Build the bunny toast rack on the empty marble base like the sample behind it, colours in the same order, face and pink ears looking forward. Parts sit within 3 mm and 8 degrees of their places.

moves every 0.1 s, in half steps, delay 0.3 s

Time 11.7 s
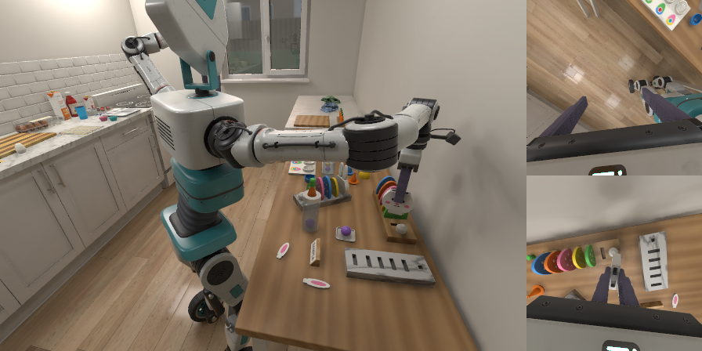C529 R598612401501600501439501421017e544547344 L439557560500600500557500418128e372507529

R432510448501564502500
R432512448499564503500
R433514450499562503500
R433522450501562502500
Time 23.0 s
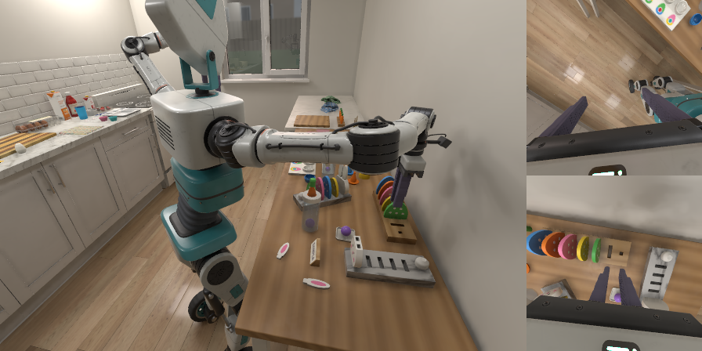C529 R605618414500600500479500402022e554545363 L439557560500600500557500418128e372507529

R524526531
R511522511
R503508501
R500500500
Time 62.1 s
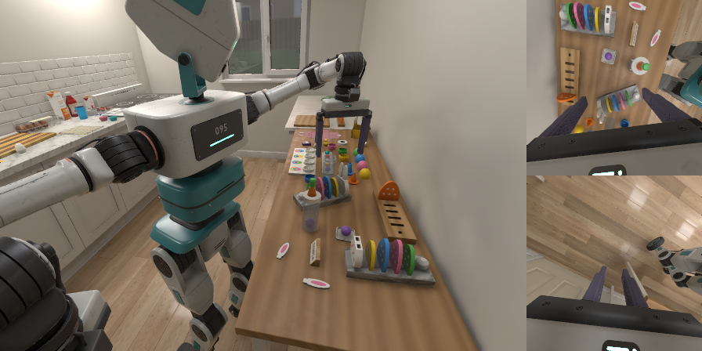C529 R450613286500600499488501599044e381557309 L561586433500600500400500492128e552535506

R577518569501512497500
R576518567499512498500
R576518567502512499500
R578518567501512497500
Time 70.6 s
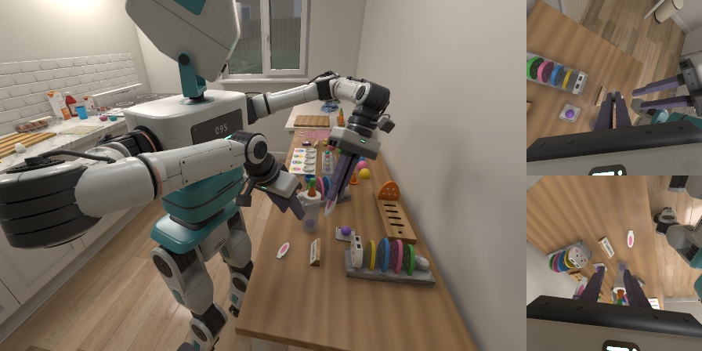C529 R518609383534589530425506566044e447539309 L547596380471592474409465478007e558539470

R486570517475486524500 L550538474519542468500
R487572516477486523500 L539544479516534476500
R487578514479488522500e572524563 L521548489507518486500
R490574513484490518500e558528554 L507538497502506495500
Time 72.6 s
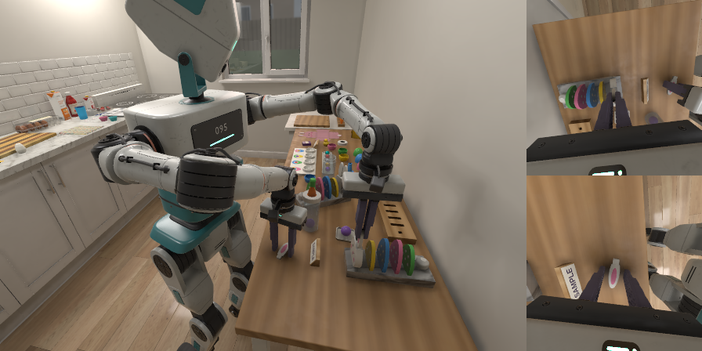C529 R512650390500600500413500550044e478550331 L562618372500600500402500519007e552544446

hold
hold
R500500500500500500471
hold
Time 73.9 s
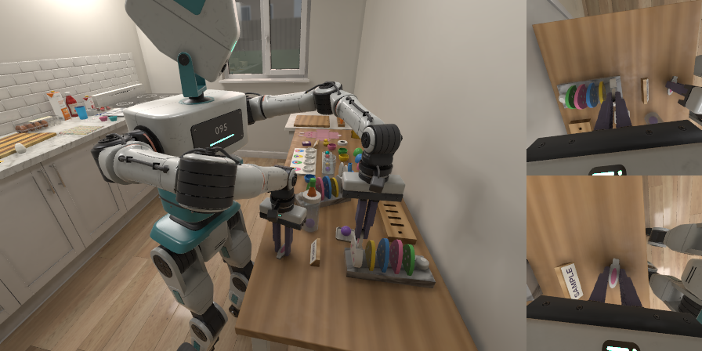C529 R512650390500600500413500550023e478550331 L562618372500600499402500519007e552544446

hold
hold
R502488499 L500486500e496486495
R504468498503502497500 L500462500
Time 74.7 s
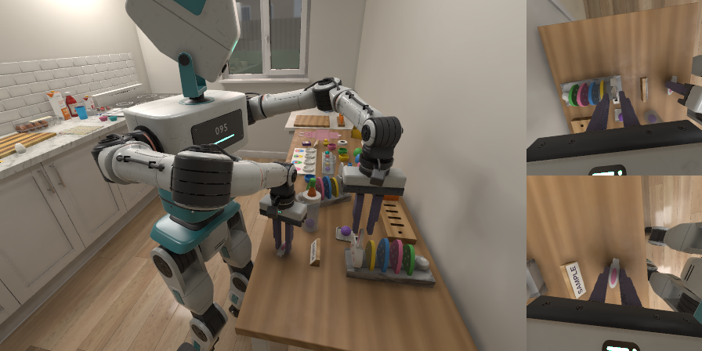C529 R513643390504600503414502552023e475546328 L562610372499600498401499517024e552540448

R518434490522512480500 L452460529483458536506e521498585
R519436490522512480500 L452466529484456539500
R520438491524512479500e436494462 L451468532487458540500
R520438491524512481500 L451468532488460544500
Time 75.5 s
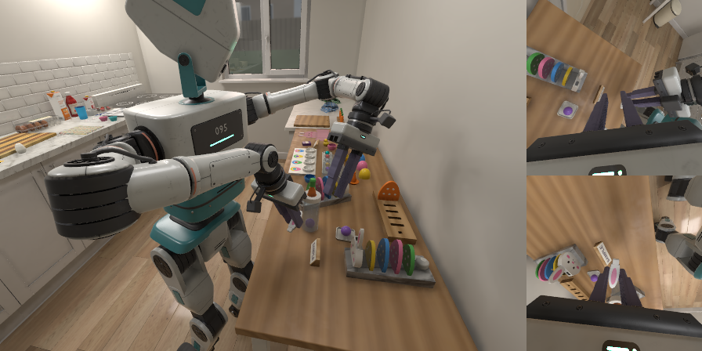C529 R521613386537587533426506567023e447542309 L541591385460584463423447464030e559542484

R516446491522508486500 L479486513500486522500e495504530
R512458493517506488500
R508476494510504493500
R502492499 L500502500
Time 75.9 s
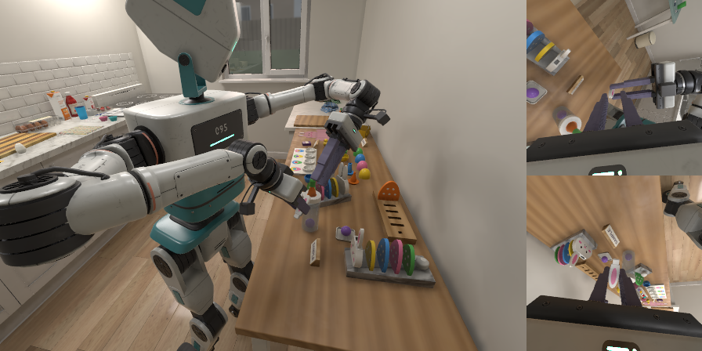C529 R525600384550574545432501573023e436545304 L534586390448571453447430453030e558545495

hold
hold
hold
L489516489498500501500
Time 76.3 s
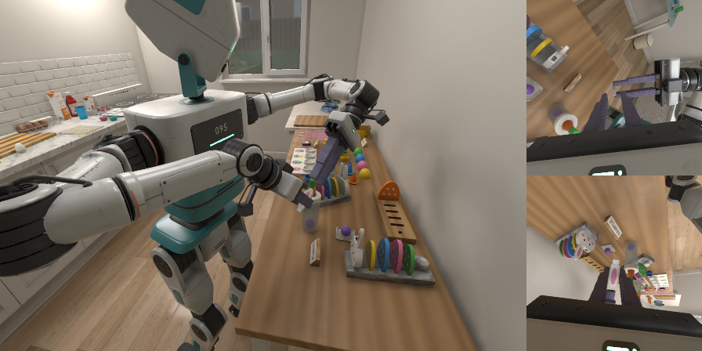C529 R526597383553571547433500575023e433546303 L534586390448571453447430452030e558545495

L476532480
L473536477
L476530480
L486518488
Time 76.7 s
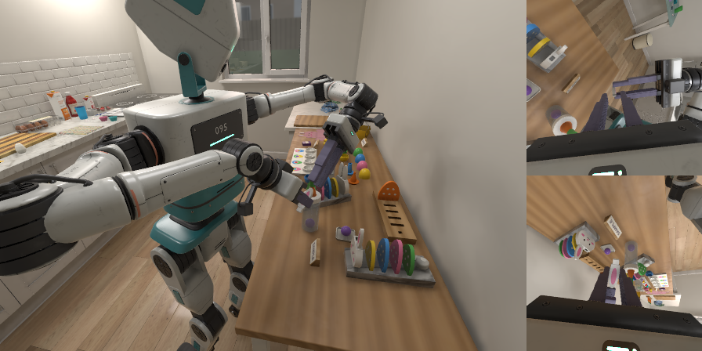C529 R526597383553571547433500575023e433546303 L531589388447571453447429453030e558547494

L496506495
hold
L500500500500500500470
hold
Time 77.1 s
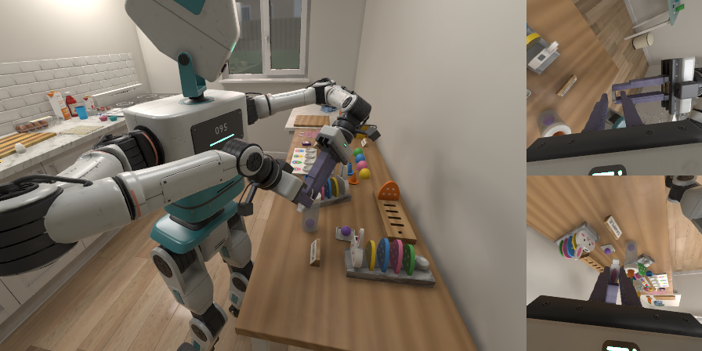C529 R526597383553571547433500575023e433546303 L528593385447570452447429453030e559548492

hold
hold
L500498500
hold
hold
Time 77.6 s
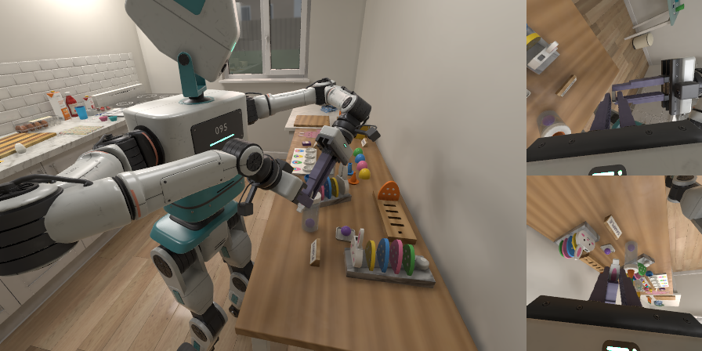C529 R526597383553571547433500575023e433546303 L528594385447571453447429453007e559548492

hold
R500500500500500500521
hold
hold
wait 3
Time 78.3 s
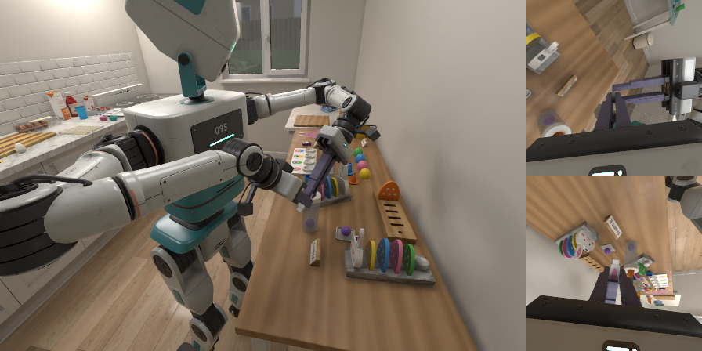C529 R526597383553571547433500575042e433546303 L528593385447571453447429453007e559548492

R496494495 L509494505499502498500
R486482487 L524482510499504494500
R475468478 L538478508501512482500
R467456473 L548486501503524466500
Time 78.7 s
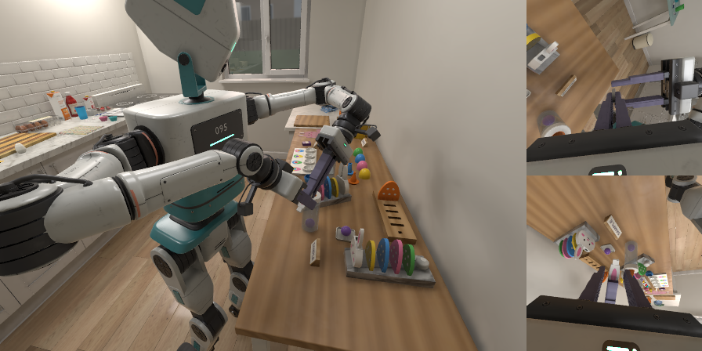C529 R526596383553571547433500575044e433546303 L529593385447571453447429454007e559548492

R466456471 L553494493506532458500e498460449
R475466476 L554500488506534458500e495458441
R486480487 L553504486508536457500
R496492495 L553504486509536459500
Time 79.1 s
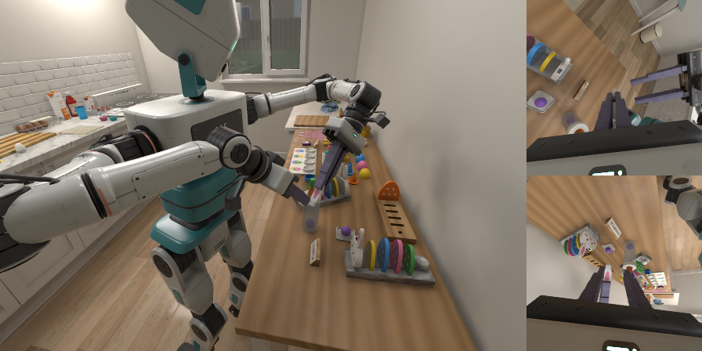C529 R519587376553571547434500575044e423545302 L540589385459584464422447465007e559542485

R499498498 L552506484512538462500
R500500500 L550512485515540463500
L550522485516540465500
L550536485516540467500
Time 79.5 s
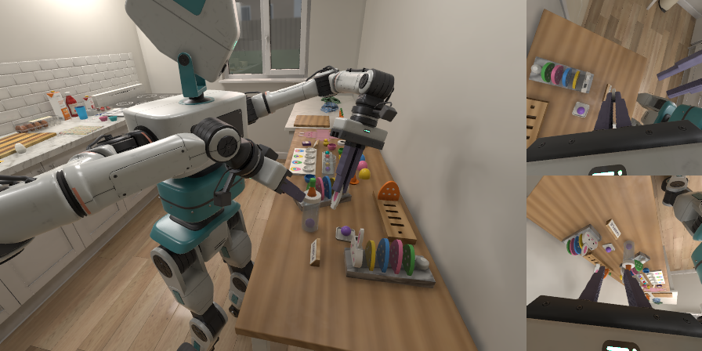C529 R517585375553571547433500575044e420545302 L551590383475595479405472485007e557536471

L544556486517536473500e485504443
L532574489514526481500
L519574494506514489500
L508560499502506495500
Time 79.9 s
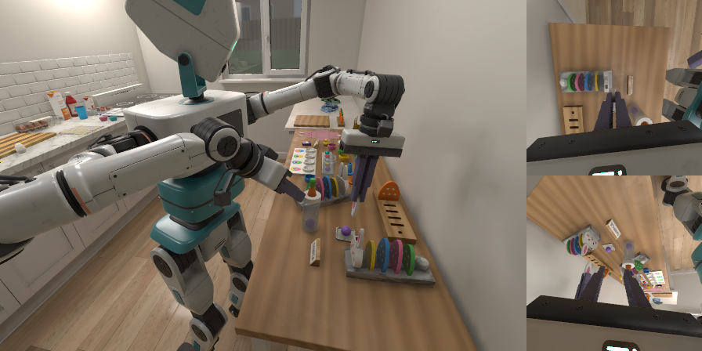C529 R517585375553571547433500575044e420545302 L561599379495600496401495513007e554535456

L502538499
L497516499
hold
hold
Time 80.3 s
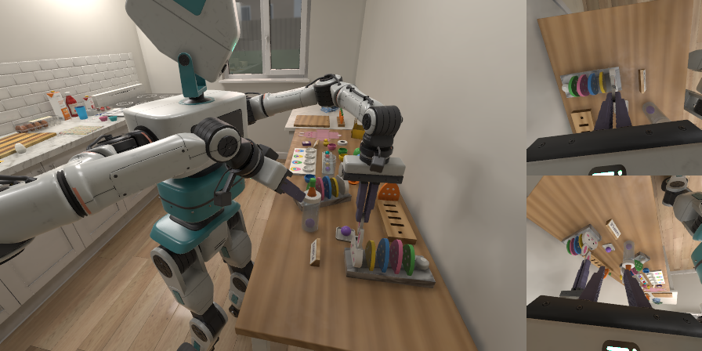C529 R518585375553571547433500575044e420545302 L564612379500600500402500520007e554541453

hold
L500512500
L500524500
L501528502
L500522500
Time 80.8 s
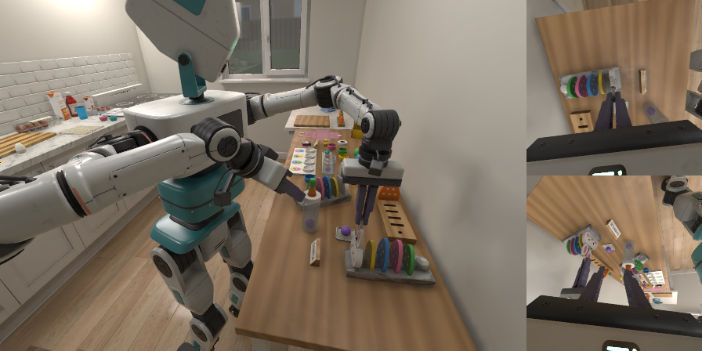C529 R517585375553571547433500575044e420545302 L564612378500600500402500520007e554541453

L500512500
hold
hold
L500500500500500500517
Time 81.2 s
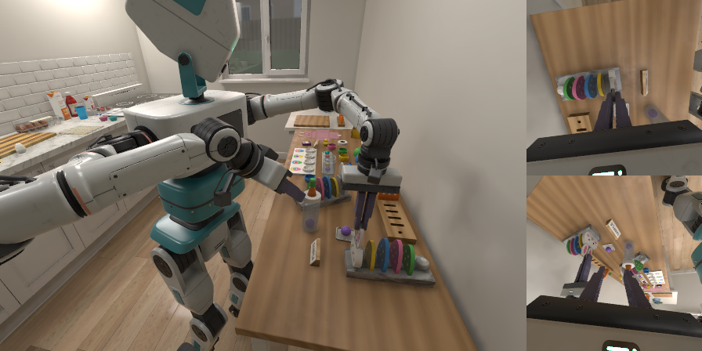C529 R518585375553571547433500575044e420545302 L564618379500600500402500519007e555544453

hold
hold
hold
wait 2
L500496500
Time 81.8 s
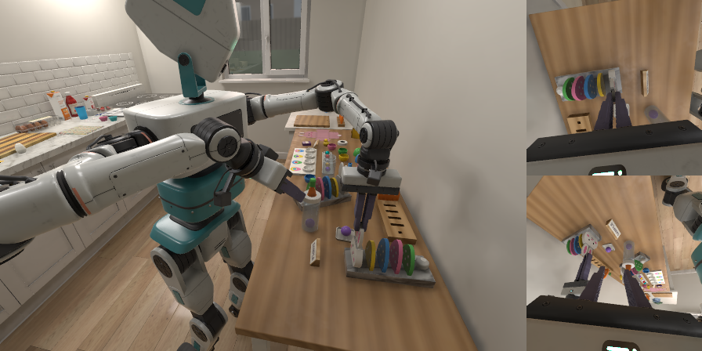C529 R517585375553571547433500575044e420545302 L564618379500600500402500520024e555544453

L500476500e496482502
L502452504e494470507
L509436520e499468522
L518430542e503466542
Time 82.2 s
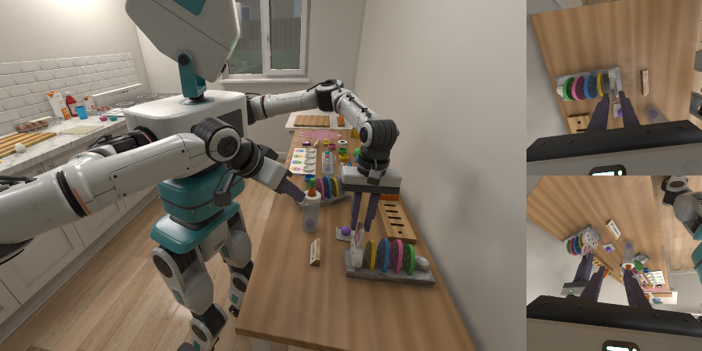C529 R518585375553571547433500575044e420545302 L564616379500600500402500520024e555542453

L529438564
L535452578500500500536
L538460584
L537466582
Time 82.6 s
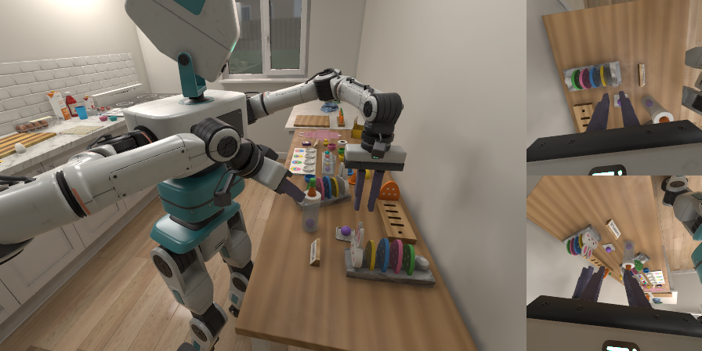C529 R517585375553571547433500575044e420545302 L568601387500600500402500520024e555535462

L530474565e501492554
L521482545e498492536
L512490523
hold
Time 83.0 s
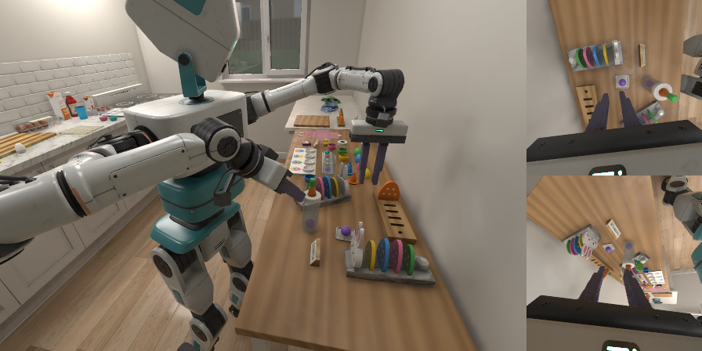C529 R518585375553571547433500575044e420545302 L575594405500600499402500520047e557533478

L500500500
hold
hold
hold
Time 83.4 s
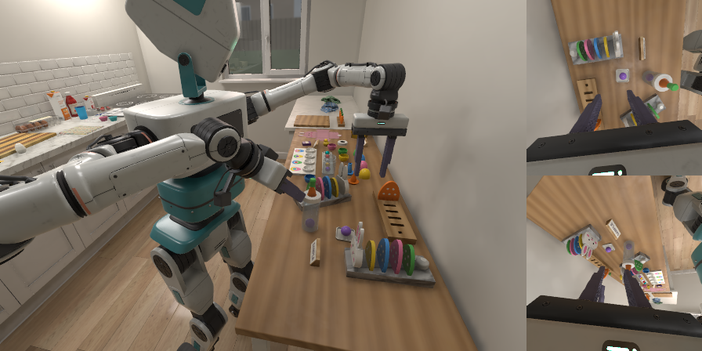C529 R517585375553571547433500575044e420545302 L577592408500600500402500520060e556533480

hold
hold
hold
hold
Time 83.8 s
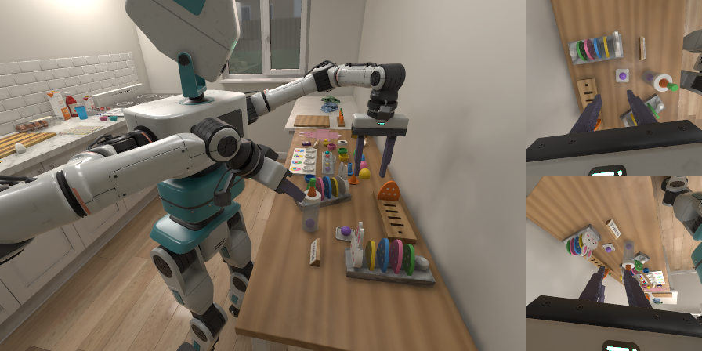C529 R517585375553571547433500575044e420545302 L577592408500600500402500520060e556533480

hold
hold
hold
hold
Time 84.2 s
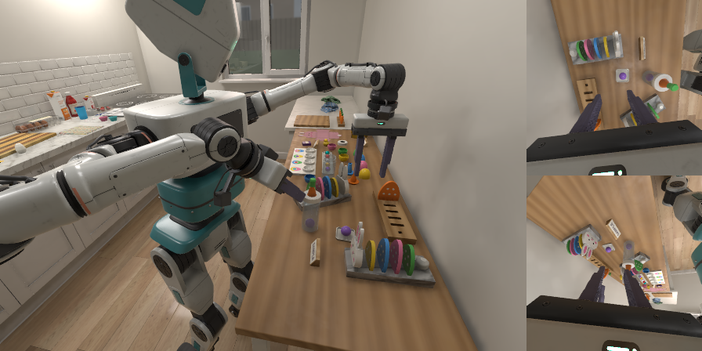C529 R517585375553571547433500575044e420545302 L577592408500600500402500519060e556533480

done
